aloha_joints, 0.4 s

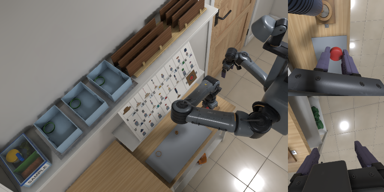R joints 6 -6 15 98 -33 -104 18, 452 -268 123, 0 0 -100, 0 -100 0, 94. L joints 97 33 -113 127 -71 -7 -103, 344 140 262, 1 -1 -100, -97 25 -1, 31. Torso joints 576. Base. Camera -17 803 1694, 45 -28 -85, -72 -67 -16
[1.693, 0.585, -1.973, 2.222, -1.237, -0.128, -1.801, 0.33, 0.103, -0.108, 0.260, 1.702, -0.576, -1.812, 0.313, 1.00, 0.576, 0.000, 0.000, 0.000]

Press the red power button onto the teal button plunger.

[1.946, 0.470, -1.937, 2.183, -1.224, 0.160, -1.841, 0.00, 0.104, -0.109, 0.262, 1.703, -0.576, -1.814, 0.312, 1.00, 0.576, 0.000, 0.000, 0.000]
